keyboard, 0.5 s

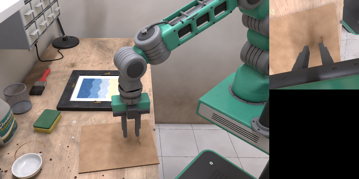R -12 562 532, 0 100 0, 99 0 14, 28. Camera 612, 0 59 81, 100 0 0

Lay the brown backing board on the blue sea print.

> d27 f21 w10 x12
